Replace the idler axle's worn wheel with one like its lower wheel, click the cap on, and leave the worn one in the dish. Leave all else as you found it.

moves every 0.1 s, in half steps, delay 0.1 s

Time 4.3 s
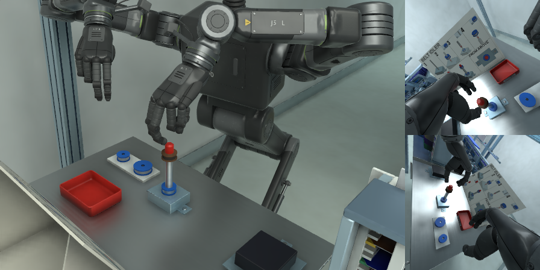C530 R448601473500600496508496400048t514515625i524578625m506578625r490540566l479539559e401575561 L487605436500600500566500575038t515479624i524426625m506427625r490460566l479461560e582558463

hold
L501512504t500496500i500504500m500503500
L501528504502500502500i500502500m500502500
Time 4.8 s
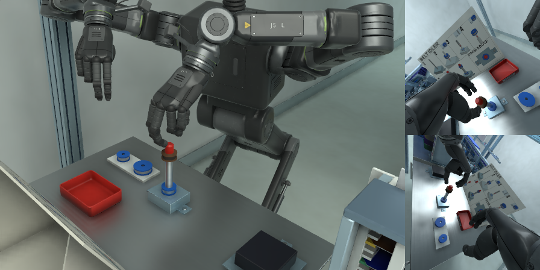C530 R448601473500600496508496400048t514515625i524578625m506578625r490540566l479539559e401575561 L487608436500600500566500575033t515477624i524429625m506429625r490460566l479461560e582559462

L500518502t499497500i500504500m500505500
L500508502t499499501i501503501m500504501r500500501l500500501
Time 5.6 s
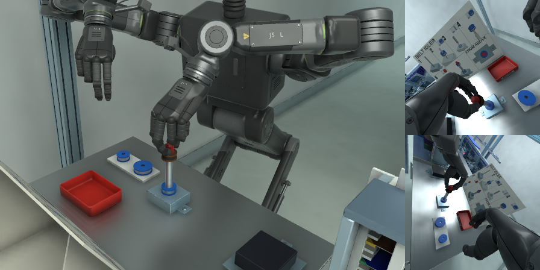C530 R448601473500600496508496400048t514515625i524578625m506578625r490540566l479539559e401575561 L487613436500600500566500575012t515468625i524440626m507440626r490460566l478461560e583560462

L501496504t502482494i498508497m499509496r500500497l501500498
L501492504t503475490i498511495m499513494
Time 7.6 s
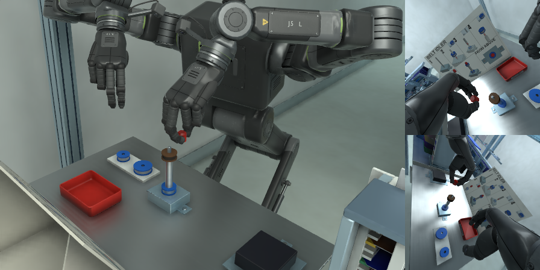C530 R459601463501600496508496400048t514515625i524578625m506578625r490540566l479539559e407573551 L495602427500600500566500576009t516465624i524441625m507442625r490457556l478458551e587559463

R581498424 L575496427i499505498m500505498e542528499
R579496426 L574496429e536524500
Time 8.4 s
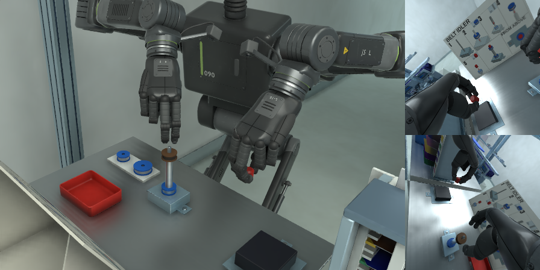C530 R487605436500600497508497400048t514515625i524578625m506578625r490540566l479539559e434571523 L523602399500600501566500575009t515465624i524441625m506441626r490457556l478458551e601569463

L502496500t500489496
hold
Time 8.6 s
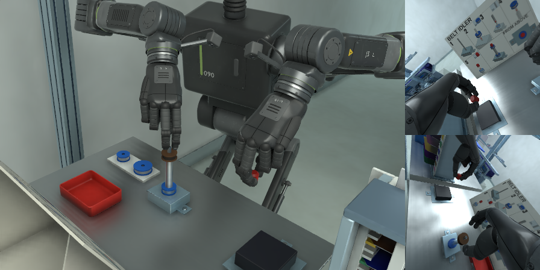C530 R487607435500600496508496400048t514515625i524578625m506578625r490540566l479539559e434572522 L524602398500600501566500575009t514465624i524441625m506441626r490457556l478458551e601569463

hold
hold
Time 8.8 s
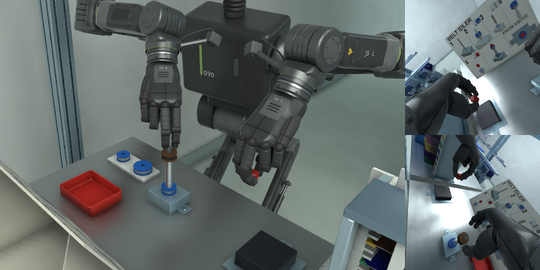C530 R487607436500600496508496400048t514515625i524578625m506578625r490540566l479539559e434572522 L524602398500600500566500575009t515465624i524441625m506441626r490457556l478458551e601569463

hold
R496498503 L497498505
R494498503
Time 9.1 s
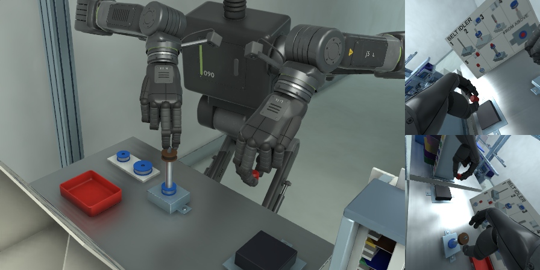C530 R487607435500600496508496400048t514515625i524578625m506578625r490540566l479539559e434572522 L524602398500600500566500575009t515465624i524441625m506441626r490457556l478458551e601569463

L497496505
hold
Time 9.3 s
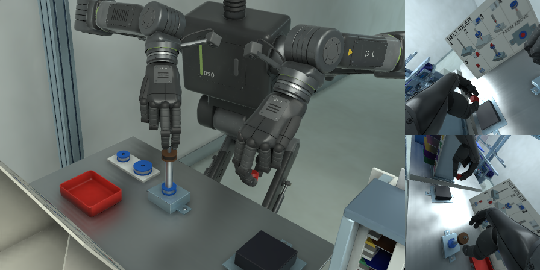C530 R487607435500600496508496400048t514515625i524578625m506578625r490540566l479539559e434573522 L524602398500600500566500575009t515465624i524441625m506441626r490457556l478458551e601569463

hold
hold
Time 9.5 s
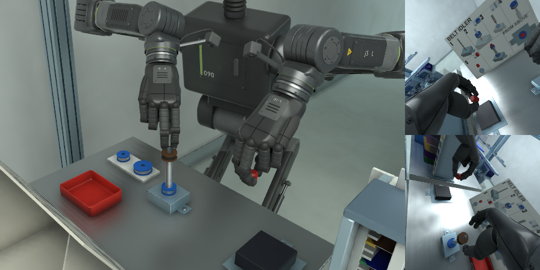C530 R487607435501600496508496400048t514515625i524578625m506578625r490540566l479539559e434573522 L524602398500600500566500575009t515465624i524441625m506441626r490457556l478458551e601569463

R503516506t501503500m500499500
R503536508t501507499i499497500m500497499r500500499l500500499 Lt500490497i498506498m499507496
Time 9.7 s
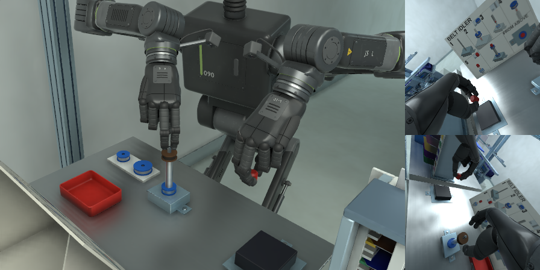C530 R487607435501600496508496400048t514515625i524578625m506578625r490540566l479539559e434573522 L524602398500600500566500575009t515465624i524441625m506441626r490457556l478458551e601569463

R503546508t500503500i500498500m500498500r499500500l501500500
R501538504500500500500t500503500
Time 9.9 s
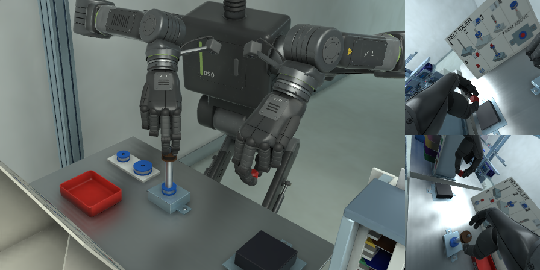C530 R487612436500600496508496400042t515519624i524576625m506576625r490540566l478539559e433574522 L524602398500600500566500575009t515465624i524441625m506442625r490457556l478458551e601569463

R501526504t500506499i500497500m500497500r500500498l500500499
Rt500504500i500495500m500495500r501500500l500500501
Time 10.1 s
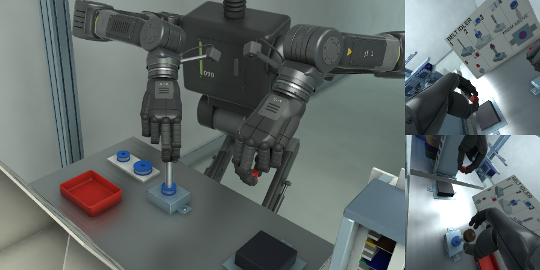C530 R487616436500600496508496400041t515520624i524576625m506576625r490540566l479539559e432576522 L524602398500600500566500575009t515465624i524441625m505442625r490457556l478458551e601569463

R499500504t500504500m500495500l500500501
R498498502t500502500i500495500m500495500r500500501
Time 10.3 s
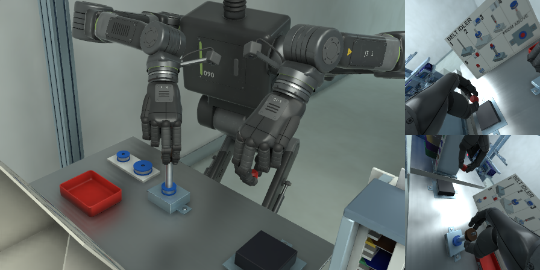C530 R487617436500600496508496400034t515524624i524572625m506573625r490540565l479539559e432577522 L524602398500600500566500575009t515465624i524441625m505442625r490457556l478458551e601569463

Rt500503500i500495500m500495500
Rt500503500i500495500m500495500
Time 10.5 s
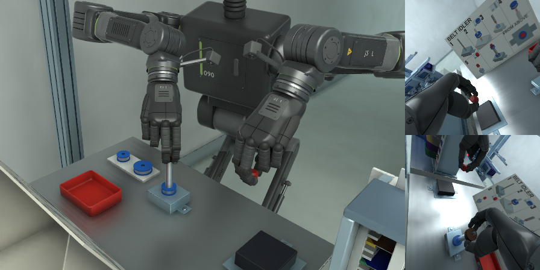C530 R487617436500600496508496400029t515525624i524569625m506570625r490540566l479539560e432577522 L524602398500600500566500575009t515465624i524441625m505442625r490457556l478458551e601569463

Rt500503500i500495500m500495500
Rt500504500i500495500m500495500
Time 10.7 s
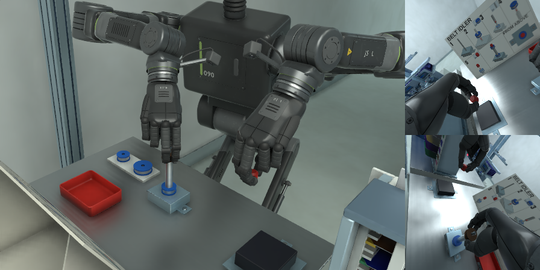C530 R487617436500600496508496400025t515527624i524566625m506567625r490540566l479539560e432577522 L524602398500600500566500575009t515465624i524441625m505442625r490457556l478458551e601569463

Rt500499500i500495500m500501500
R501494504t500503499i500499499m500498499l500500499
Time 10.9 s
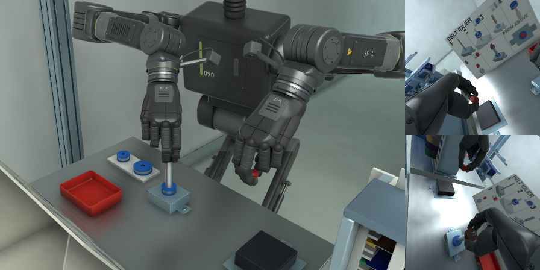C530 R487617436500600496508496400023t515527625i524564626m506566626r490540566l479539560e432577522 L524602398500600500566500575009t515465624i524441625m505442625r490457556l478458551e601569463

R499482504t500507498i499498499m500496498r500500498l500500498
R499464504t501511497i499496498m500494497r500500497l501500497
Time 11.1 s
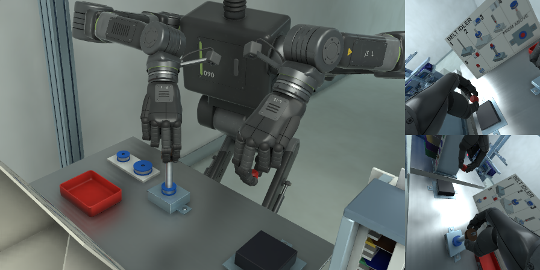C530 R487617436500600496508496400023t515528624i524564625m506566626r490540566l479539559e432577522 L524602398500600500566500575009t515465624i524441625m505442625r490457556l478458551e601569463

R495450505i499495499m500494498r500500497
R488442504500498500500t500509498m500494498r500500497l501501497 Lt500489497m501506498
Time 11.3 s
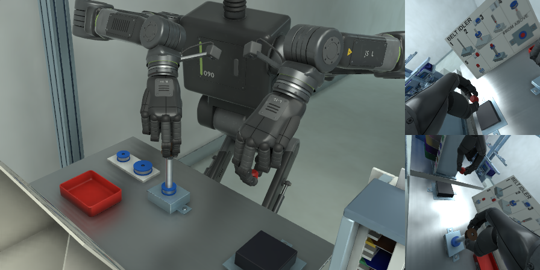C530 R487613436500600496508496400021t516529624i524564625m506566625r490540564l479539558e433575522 L524602398500600500566500575009t515465624i524441625m505442625r490457556l478458551e601569463

R464460504502496500500i499495499r500500497
R425492502502494500500r500500497l500500498
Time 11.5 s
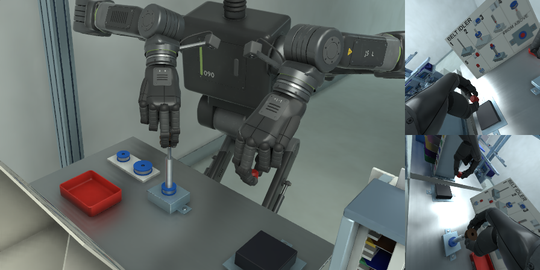C530 R486607436500600496509496400020t516529624i524563625m506565625r490540562l479540556e433573523 L524602398500600500566500575009t515466624i524441625m506442625r490457556l478458551e601569463

R395524503504494501500r500500497l500500498
R383532503504492501500
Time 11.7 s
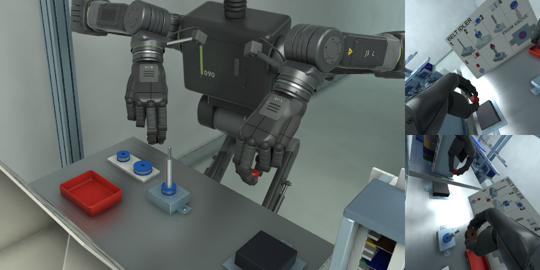C530 R477608436500600497511497401020t515529624i524563625m506565625r490540560l479540555e430574525 L524602398500600500566500575009t515466624i524441625m507441625r490457556l478458551e601569463

R385532502504492499500r500501497l500501498
R387530504502492500500
